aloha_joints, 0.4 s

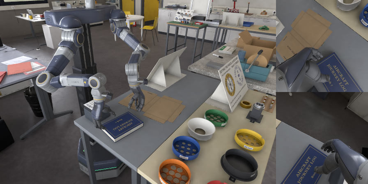R joints 74 53 -83 94 47 -95 119, 452 -349 102, 22 51 -83, -16 -82 -54, 69, tips 15 5 125, 21 89 126, 4 90 125, -12 90 122, -27 91 108. L joints -21 67 -70 46 52 -87 139, 498 -173 102, -5 -55 -84, -26 -80 54, 70, tips 15 -4 125, 21 -89 126, 4 -90 125, -12 -90 121, -27 -91 108. Torso joints 705. Base. Camera 1012 -898 730, -48 72 -50, 83 56 1
[-0.362, 1.164, -1.214, 0.802, 0.913, -1.512, 2.431, 0.73, 0.015, -0.004, 0.125, 0.021, -0.089, 0.126, 0.004, -0.090, 0.125, -0.012, -0.090, 0.121, -0.027, -0.091, 0.108, 1.297, 0.929, -1.451, 1.640, 0.821, -1.650, 2.077, 0.72, 0.015, 0.005, 0.125, 0.021, 0.089, 0.126, 0.004, 0.090, 0.125, -0.012, 0.090, 0.122, -0.027, 0.091, 0.108, 0.705, 0.000, 0.000, 0.000]

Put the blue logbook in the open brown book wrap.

[-0.374, 1.145, -1.215, 0.773, 0.903, -1.482, 2.423, 0.73, 0.015, -0.004, 0.125, 0.021, -0.089, 0.126, 0.004, -0.090, 0.125, -0.012, -0.090, 0.121, -0.027, -0.092, 0.109, 1.303, 0.905, -1.472, 1.622, 0.796, -1.621, 2.068, 0.72, 0.015, 0.005, 0.125, 0.021, 0.089, 0.126, 0.004, 0.090, 0.125, -0.012, 0.090, 0.122, -0.027, 0.092, 0.109, 0.705, 0.000, 0.000, 0.000]
